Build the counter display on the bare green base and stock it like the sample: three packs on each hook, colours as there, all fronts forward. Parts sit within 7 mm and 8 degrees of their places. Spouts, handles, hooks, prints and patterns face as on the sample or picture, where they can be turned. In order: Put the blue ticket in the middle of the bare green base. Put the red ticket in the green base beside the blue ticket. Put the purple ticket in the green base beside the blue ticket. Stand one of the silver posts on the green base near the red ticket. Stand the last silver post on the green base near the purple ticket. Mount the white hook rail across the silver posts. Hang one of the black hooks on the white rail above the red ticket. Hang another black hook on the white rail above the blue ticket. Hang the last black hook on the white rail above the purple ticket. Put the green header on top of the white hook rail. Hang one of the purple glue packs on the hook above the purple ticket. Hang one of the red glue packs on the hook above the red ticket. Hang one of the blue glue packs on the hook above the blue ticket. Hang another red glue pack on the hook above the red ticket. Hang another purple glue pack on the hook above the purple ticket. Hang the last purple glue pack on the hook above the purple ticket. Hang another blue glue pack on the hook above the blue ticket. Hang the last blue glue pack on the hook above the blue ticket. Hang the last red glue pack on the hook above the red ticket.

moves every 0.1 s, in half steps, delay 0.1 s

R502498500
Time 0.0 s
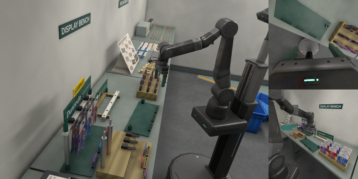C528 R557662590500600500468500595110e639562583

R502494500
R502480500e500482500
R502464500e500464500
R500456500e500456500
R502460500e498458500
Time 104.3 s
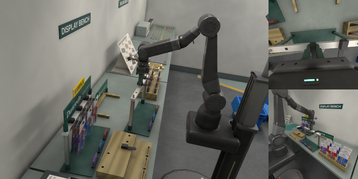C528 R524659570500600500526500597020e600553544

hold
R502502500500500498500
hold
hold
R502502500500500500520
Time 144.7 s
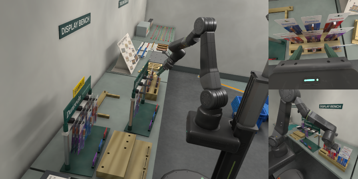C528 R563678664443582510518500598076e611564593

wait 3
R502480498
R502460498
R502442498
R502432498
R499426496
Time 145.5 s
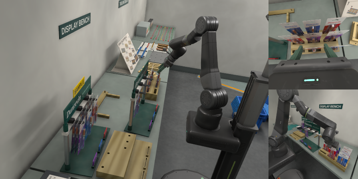C528 R563671664443582510518500598075e612561589

R500430490
R499440467500502498500
R498450441
R497468417500502500500
R498484402500502500500
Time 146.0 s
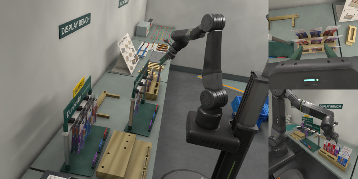C528 R563654658444582511519500598075e617555575

R497496396500502498500
R497502396500502498500
R497506396500504498500
R497508396
R497510396498502498500
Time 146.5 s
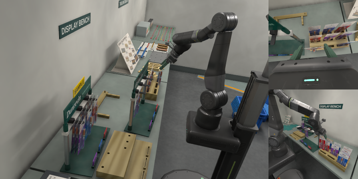C528 R562652631446583513522500598075e624549554

R495512397498502498500
R489514398500502498500
R485514399500502498500
R476514403498502498500
R465514413498502498500
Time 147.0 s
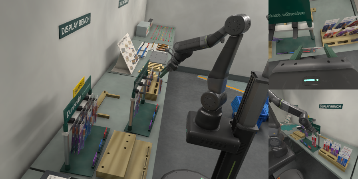C528 R559656604447584513524500597075e635548539

R457512442
R457506470500502500500
R471504490
R489502496
R498500500498500500500
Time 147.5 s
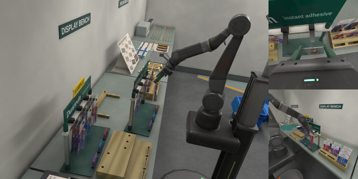C528 R550659590448584514526500597075e636548539

hold
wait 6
R500500500
hold
hold
R492500502
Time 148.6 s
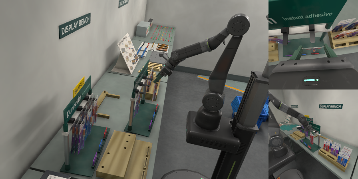C528 R550659590448584513526501597075e635548539

R484500503
R471502508
R465504509
R475502507
R490500502
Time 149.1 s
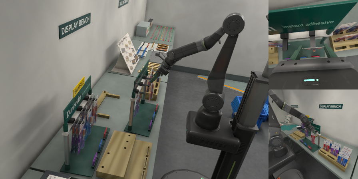C528 R543659592448585513526501597075e630548542

hold
hold
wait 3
R486500503
R471502508
R463506510
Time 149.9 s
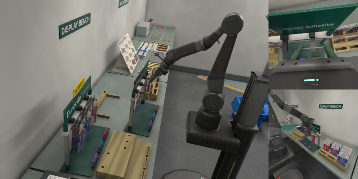C528 R542659592448584513526501597075e628548543

R465506507500500500516
R478502505
hold
hold
hold
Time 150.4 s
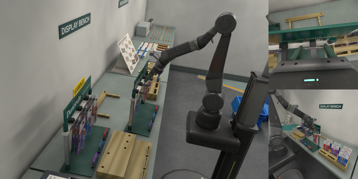C528 R535660594448585513526501597075e621549545

hold
hold
hold
hold
hold
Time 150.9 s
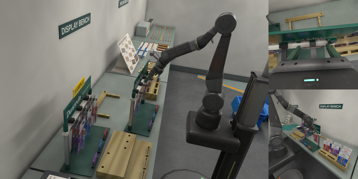C528 R535660594448585513526501597091e621549545

R511484496
R522466495
R532452497
R539452508
R545460538500498502500
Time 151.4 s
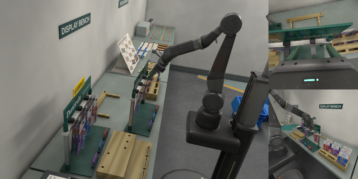C528 R539654594448584513526501597091e629548542

R548474565
R546488584500498500500
R544498593502498500500
R541506596502498500500
R539510596
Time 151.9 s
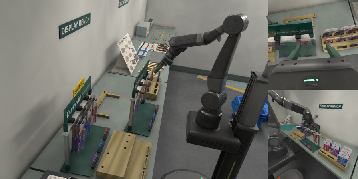C528 R552648611447584513524501597091e631548542

R539512596500498502500
R537512597
R536512595502498500500
R534514595502498500500
R534516595
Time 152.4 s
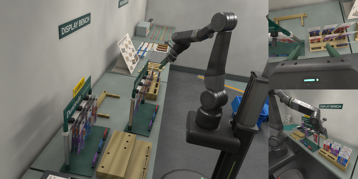C528 R562651637446583512522501598091e622550558

R534518595500498502500
R532518595
R530520596502498502500
R528522594
R526526593
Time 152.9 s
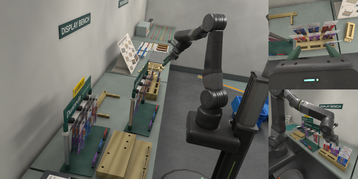C528 R571656664444582511520501598091e618557580

R521532590500498500500
R514538585
R501540563502498502500
R492534539
R491520516
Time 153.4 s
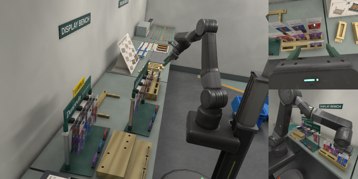C528 R575666687444582510518501598091e616568602

R495508503
hold
hold
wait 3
R501496496
hold
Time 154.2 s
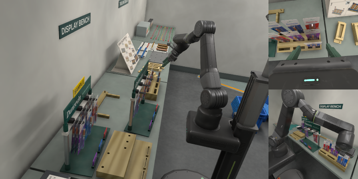C528 R574669690444582510518500598091e615571604

hold
hold
R492514500
R482530500
R473540499
R472538502
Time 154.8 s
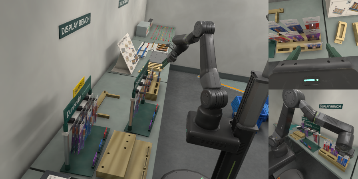C528 R572672690444582510518500598091e614572606

R482526500
R494508499
R500500498
R500498498500500500483
hold
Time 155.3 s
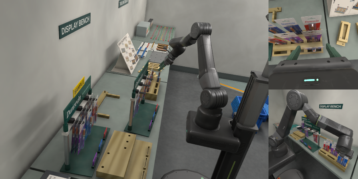C528 R568678690444582510518500598091e611575608

R502498498
hold
R502498498500500500494
hold
hold
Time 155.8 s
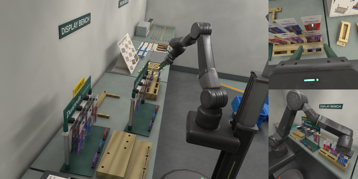C528 R568678690444582510518500598074e611575608

R502498498500500500490
R502498498500500500490
R502498498500500500503
hold
hold
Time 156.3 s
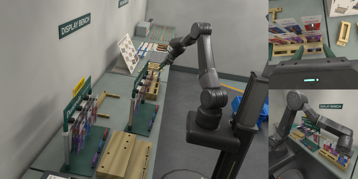C528 R568678690443582510518500598068e611575608

hold
R500498498500500500497
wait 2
R502498498
R502498498500500500496
R502498498500500500509
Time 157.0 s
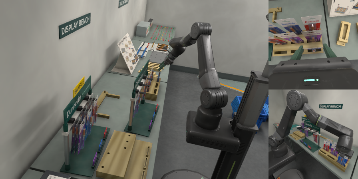C528 R568678690443582510518500598071e611575608

R502498498500500500497
hold
hold
R502498498500500500496
R502498498500500500509
R502498498500500500497
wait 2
R502480498500500500496
R502458498500500500509
R502438498
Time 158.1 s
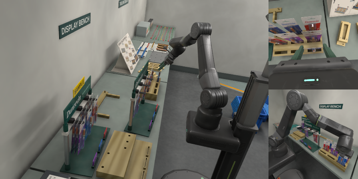C528 R568676690443582510518500598069e612574608

R499428496
R499426494500500500497
R499432488500500500509
R498444460500500500509
R493456430
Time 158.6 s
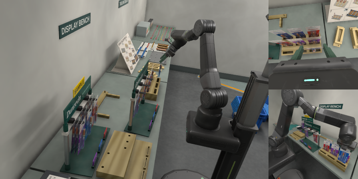C528 R568659689444582510518500598070e614568600

R489470406502502500500
R488482396500502498500
R490490392
R490496394498502498500
R488500392
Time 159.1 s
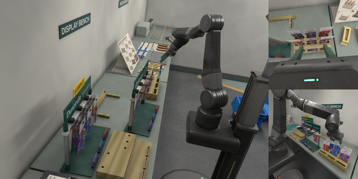C528 R565652666444582511519500598071e616557580

R488500392500500498500
R490502392500500498500
R490504392500502498500
R490504392
R490504392
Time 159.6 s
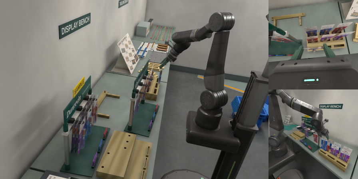C528 R562652637446583512521500598071e622550558

R488506394500502498500
R488508394
R486508393
R486508393498500500500
R484508395498502498500
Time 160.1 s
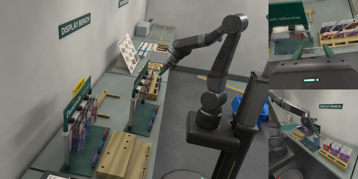C528 R558654608447584513523499597071e633548541

R480506396
R478508396
R474508397498502500500
R466510399
R460510406498502498500
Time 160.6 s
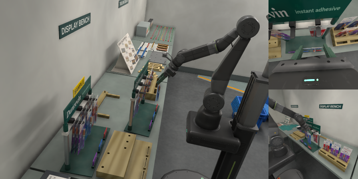C528 R553657580448584513524500597071e646549537

R457508431
R457506460
R470504484
R487502497
hold
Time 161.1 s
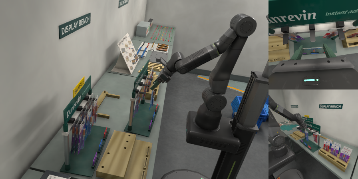C528 R543658565449585513525500597071e640548540

hold
hold
hold
R498502502
hold
R498500502
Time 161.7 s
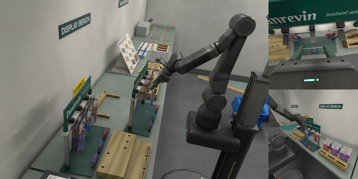C528 R543659565449585513525500597071e639548540

hold
hold
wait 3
R490500502
R480500504
R471502508502500502500
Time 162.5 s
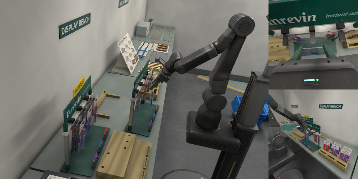C528 R541659565449585513525500597071e638548540

R471502508
R481502506
hold
R500498500
hold
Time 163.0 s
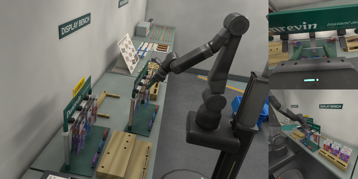C528 R536659567448584514525500597071e632548541

hold
hold
R485502505
R471504508
R463506510
R465504509500500500520
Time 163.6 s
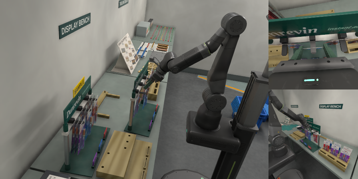C528 R532660568448584514525500597071e629548541

R481502506
R494500501
hold
hold
hold
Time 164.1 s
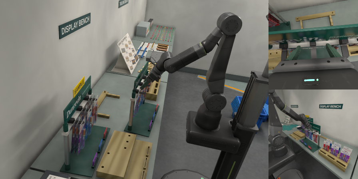C528 R529660569448584514525500597091e623548541

hold
hold
hold
hold
hold
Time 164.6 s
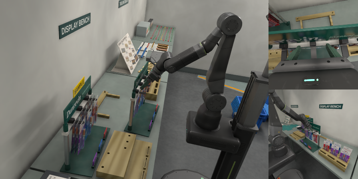C528 R529660569448584514525500597091e624548541

hold
hold
hold
hold
hold
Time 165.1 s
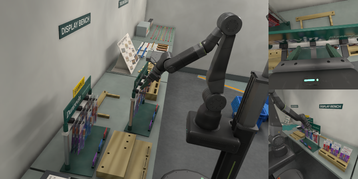C528 R529660569448584514525500597091e624548541

hold
R510482498
R522464495
R535452499
R540448508
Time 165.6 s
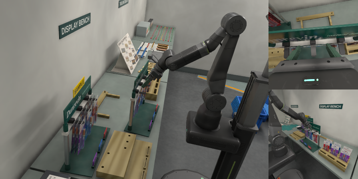C528 R532655568448584514525500597091e629548541

R545456538500498500500
R547468568
R545484589500498502500
R541494596500498502500
R537504598
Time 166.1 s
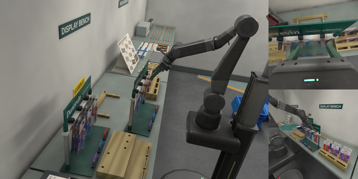C528 R544646583447584513523500597091e643548538

R534508601502498500500
R532512604502498502500
R532516604
R529520600500498500500
R523524599
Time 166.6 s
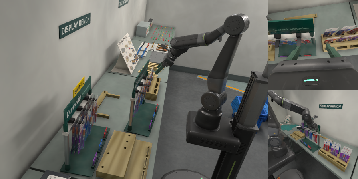C528 R553649610445583512522500598091e633548541

R517532599502498502500
R510540596502498502500
R497552584
R484560571502498502500
R477558546
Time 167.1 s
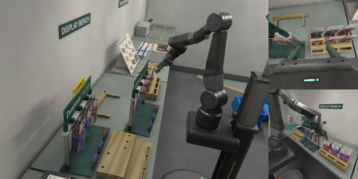C528 R555660635444582511519500598091e618551561

R476546523
R483524506500500500500
R494508499
hold
hold
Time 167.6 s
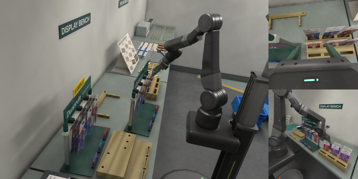C528 R550669641444582511518500598091e611555573

hold
hold
hold
R501498496
R501498494
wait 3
R489512498
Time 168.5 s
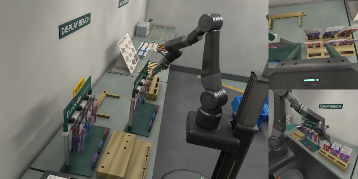C528 R550669640444582511519500598091e611555572

R478528501
R470540502
R472540504
R482526502
R494510499
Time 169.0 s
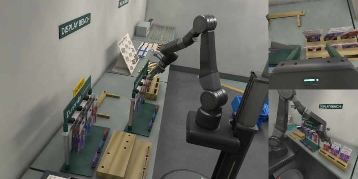C528 R544677641444582511519500598091e605558578

hold
hold
R502498498500498500497
R502498498500498500496
hold
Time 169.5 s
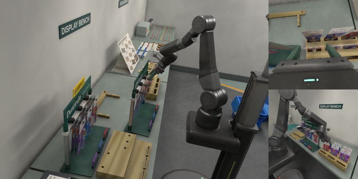C528 R544678641444582510518500598091e604559579

hold
R499498496500500500497
hold
R502498498502500500497
hold
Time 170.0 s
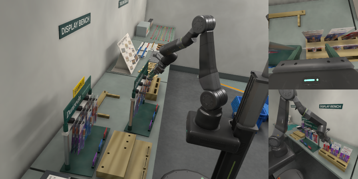C528 R544678641444582510518500598081e604559579

R502500498500500500497
hold
hold
R500500498500500500497
hold
hold
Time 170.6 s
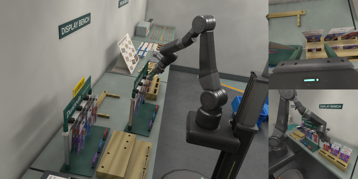C528 R544678641444582510518500598077e604559579

R502480498
R502460498
R502440498
R499430496
R501424496
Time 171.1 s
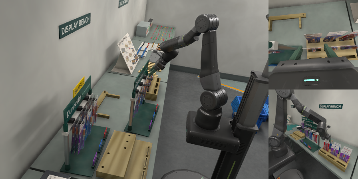C528 R544669641444582510518500598076e607557575

R504426489500502500500
R511436467
R518452439500502498500
R525472417500504498500
R529490404500504498500
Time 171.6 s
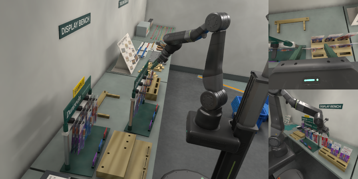C528 R547652632445583511519500598076e616551561

R532504399500504498500
R530510400
R528516400500502498500
R522518399499504496500
R510518404
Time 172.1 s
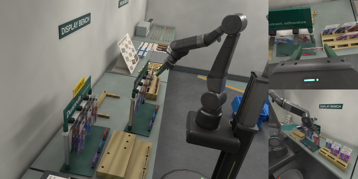C528 R555655605447584513523500597076e631548542

R496518415500502498500
R478516445498502498500
R466510474498502498500
R472506494
R487502499
